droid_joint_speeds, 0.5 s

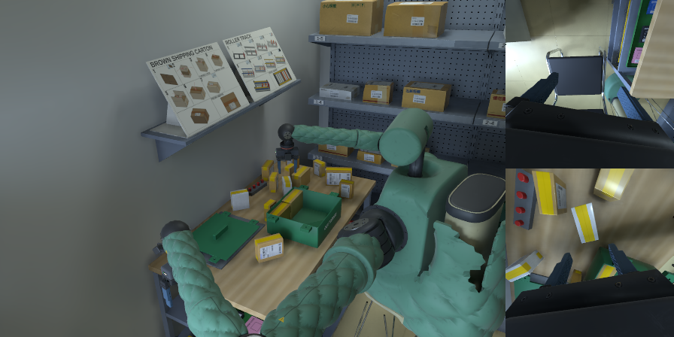R joints 76 50 -71 97 82 -99 89, 822 -309 167, 0 0 -100, -69 -72 0, 68. L joints 59 104 -58 126 97 -88 24, 474 606 223, 0 0 -100, 0 -100 0, 110. Torso joints 632. Base. Camera -370 1120 1103, 64 -63 -44, -72 -69 -5

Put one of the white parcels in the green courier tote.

[-0.10, -0.01, -0.05, -0.16, -0.09, 0.14, -0.15, 0.38, 0.00, 0.00, 0.00, 0.00, 0.00, 0.00, 0.00, 0.00, 0.000, 0.000, 0.000, 0.000]
